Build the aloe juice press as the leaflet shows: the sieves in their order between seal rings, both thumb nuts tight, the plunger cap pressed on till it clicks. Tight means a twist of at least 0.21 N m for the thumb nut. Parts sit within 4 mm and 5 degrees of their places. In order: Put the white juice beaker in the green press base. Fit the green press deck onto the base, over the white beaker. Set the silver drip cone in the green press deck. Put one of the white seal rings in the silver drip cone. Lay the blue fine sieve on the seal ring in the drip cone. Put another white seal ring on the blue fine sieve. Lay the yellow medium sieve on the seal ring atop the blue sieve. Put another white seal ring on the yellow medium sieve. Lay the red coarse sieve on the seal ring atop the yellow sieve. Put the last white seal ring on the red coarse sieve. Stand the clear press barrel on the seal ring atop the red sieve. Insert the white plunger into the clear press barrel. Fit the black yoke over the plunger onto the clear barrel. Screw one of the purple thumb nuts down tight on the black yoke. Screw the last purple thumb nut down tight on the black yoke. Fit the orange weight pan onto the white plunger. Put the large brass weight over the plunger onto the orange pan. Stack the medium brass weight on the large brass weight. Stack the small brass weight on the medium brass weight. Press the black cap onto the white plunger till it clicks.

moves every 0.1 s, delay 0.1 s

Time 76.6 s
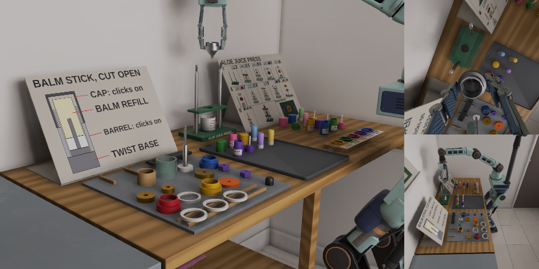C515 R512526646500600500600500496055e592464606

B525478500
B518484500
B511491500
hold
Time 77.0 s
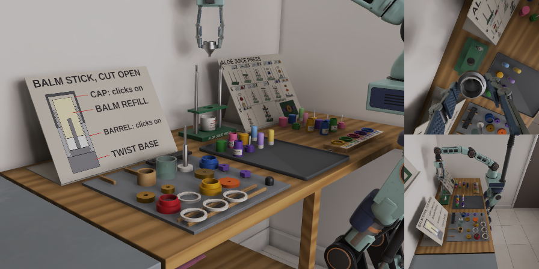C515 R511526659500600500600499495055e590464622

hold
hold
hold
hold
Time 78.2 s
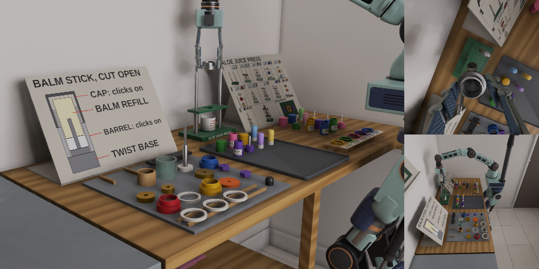C515 R510546661500600500600500496055e589465623

R500542500
R500539500
R500534500
R499523500
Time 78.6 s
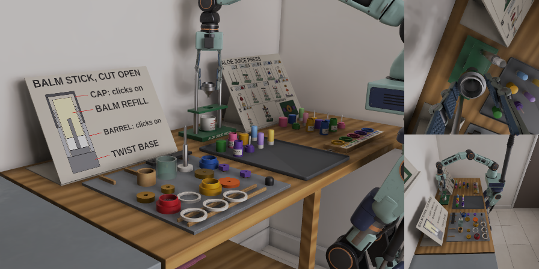C515 R511564661500600500600500496055e587470624

R500515500
R500507500
hold
hold
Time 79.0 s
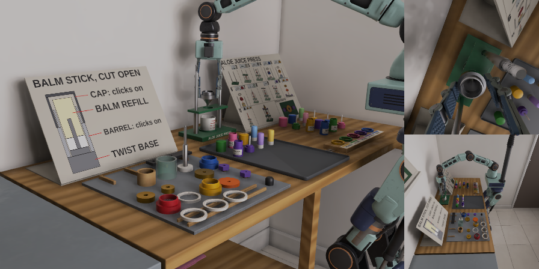C515 R510570661500600500600500496055e586472624

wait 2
R501506500
R502512500
R502514500
R501512500
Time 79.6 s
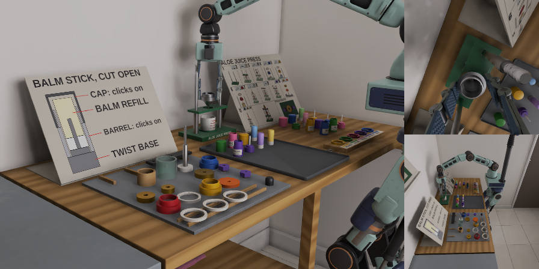C515 R511573661500600500600500496055e586473624

R500509499
R499508500
R499507500
R500507500
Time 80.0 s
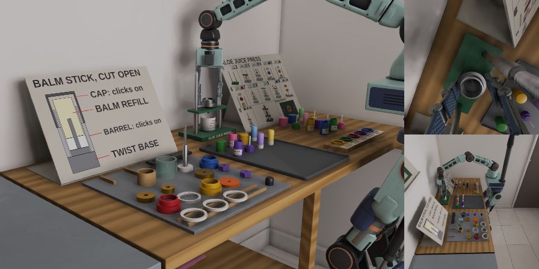C515 R511577661500600500600500496055e585475625

hold
hold
hold
R500501500500501500514
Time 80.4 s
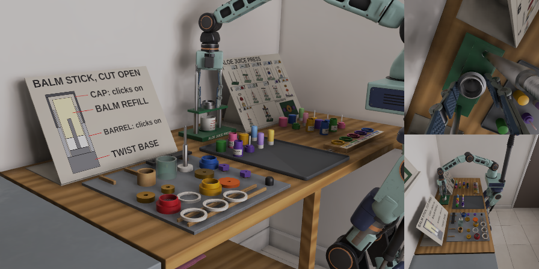C515 R511579661500600500600500496055e584476625

R500501500500501500508
R500501500500500500500
hold
R500497500
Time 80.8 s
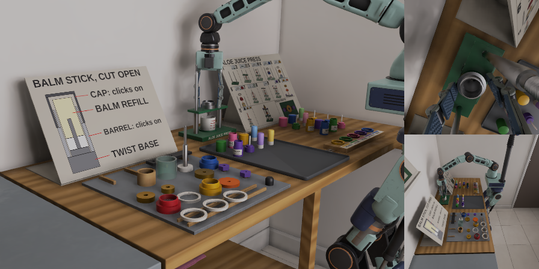C515 R511579661500600500600500495063e584476625

R500488500
R500477500
R500463500
R500453500
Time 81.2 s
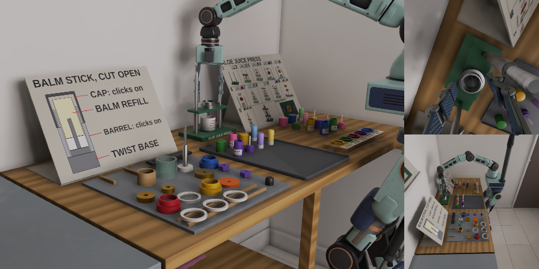C515 R511572661500600500600500495063e585473624

R501449500
R501448500
R500449499
R499450495
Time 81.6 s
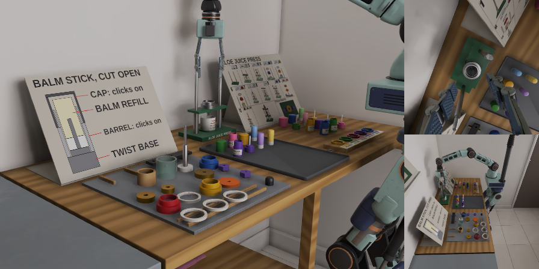C515 R511549661499600500600501495063e589465623

R498455485
R497462473
R495473461500501499500
R494485453500501499507
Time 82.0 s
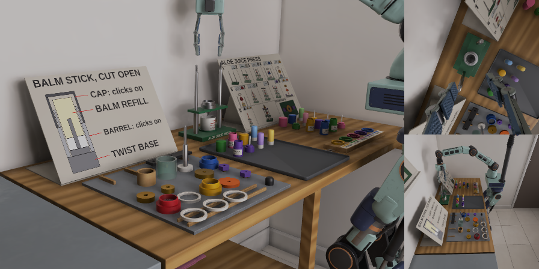C515 R510531652499600500600501495063e591460619

R493494449500501500500
R493501450500501500500
R493506449499501500500
R493510449499501500500
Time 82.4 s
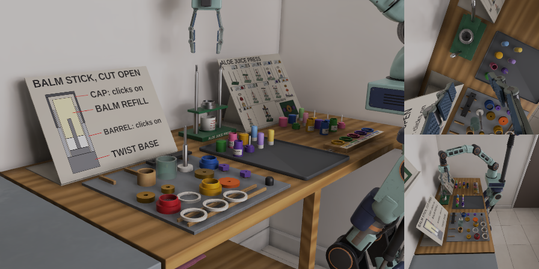C515 R507529630500600501600500493070e592454608

R494512450499501500500
R493514451500501500500
R493517452500502499500
R493519452
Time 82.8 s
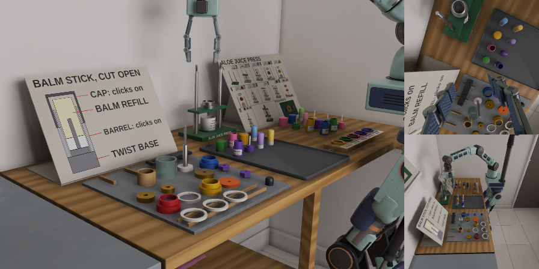C515 R504535608500600501600500491070e591454598

R493520453499501500500
R494522453
R494524454500501501500
R494525456500501501500
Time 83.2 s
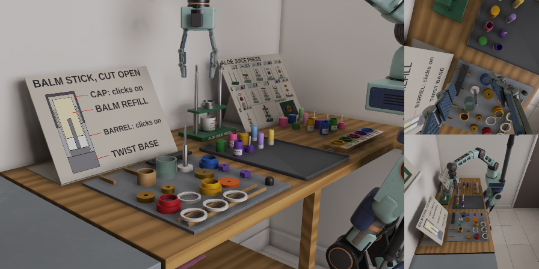C515 R501544587501600500599500489070e587458589

R494527458499501500500
R494530460499501500500
R495530467
R497528474
